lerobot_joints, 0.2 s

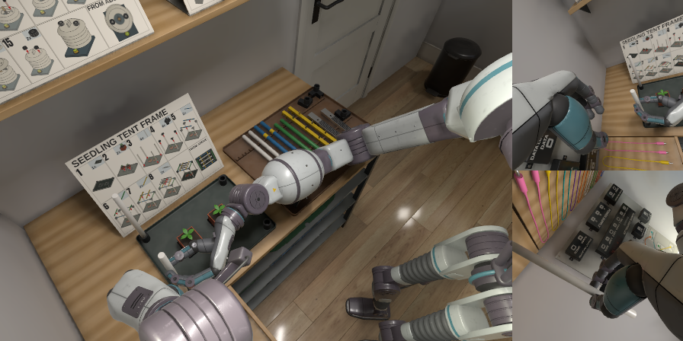R joints 40 25 -39 102 -98 22 47, 752 63 227, 94 35 -1, -35 94 0, 9, tips 21 44 152, 33 74 154, 9 74 154. L joints 84 51 -49 112 66 -86 31, 697 199 435, 0 0 -100, -94 34 0, 36, tips 21 -30 153, 34 -86 155, 9 -86 154. Torso joints 534. Base. Camera 532 303 1003, 4 -57 -82, -100 -6 -1
{"right_j1.pos": 40.1, "right_j2.pos": 25.3, "right_j3.pos": -38.7, "right_j4.pos": 102.3, "right_j5.pos": -97.8, "right_j6.pos": 22.0, "right_j7.pos": 46.6, "right_grip.pos": 8, "right_thumb_x.pos": 21.2, "right_thumb_y.pos": 44.1, "right_thumb_z.pos": 152.3, "right_index_x.pos": 33.3, "right_index_y.pos": 73.7, "right_index_z.pos": 154.5, "right_middle_x.pos": 8.7, "right_middle_y.pos": 73.8, "right_middle_z.pos": 154.0, "left_j1.pos": 84.1, "left_j2.pos": 50.6, "left_j3.pos": -49.2, "left_j4.pos": 111.7, "left_j5.pos": 66.1, "left_j6.pos": -86.1, "left_j7.pos": 31.3, "left_grip.pos": 30, "left_thumb_x.pos": 21.1, "left_thumb_y.pos": -29.9, "left_thumb_z.pos": 152.9, "left_index_x.pos": 33.7, "left_index_y.pos": -85.9, "left_index_z.pos": 154.8, "left_middle_x.pos": 8.7, "left_middle_y.pos": -86.3, "left_middle_z.pos": 153.9, "t1.pos": 534.0, "forward.pos": 0.0, "left.pos": 0.0, "turn_left.pos": 0.0}

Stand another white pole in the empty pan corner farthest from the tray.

{"right_j1.pos": 40.1, "right_j2.pos": 25.4, "right_j3.pos": -38.8, "right_j4.pos": 102.1, "right_j5.pos": -98.1, "right_j6.pos": 22.1, "right_j7.pos": 46.4, "right_grip.pos": 0, "right_thumb_x.pos": 25.5, "right_thumb_y.pos": 78.7, "right_thumb_z.pos": 136.6, "right_index_x.pos": 30.4, "right_index_y.pos": 55.4, "right_index_z.pos": 147.4, "right_middle_x.pos": 7.8, "right_middle_y.pos": 56.7, "right_middle_z.pos": 145.9, "left_j1.pos": 84.1, "left_j2.pos": 50.6, "left_j3.pos": -49.2, "left_j4.pos": 111.7, "left_j5.pos": 66.1, "left_j6.pos": -86.1, "left_j7.pos": 31.3, "left_grip.pos": 30, "left_thumb_x.pos": 20.8, "left_thumb_y.pos": -30.1, "left_thumb_z.pos": 153.0, "left_index_x.pos": 33.6, "left_index_y.pos": -86.4, "left_index_z.pos": 154.1, "left_middle_x.pos": 8.7, "left_middle_y.pos": -86.5, "left_middle_z.pos": 154.0, "t1.pos": 534.0, "forward.pos": -0.1, "left.pos": 0.1, "turn_left.pos": 0.0}
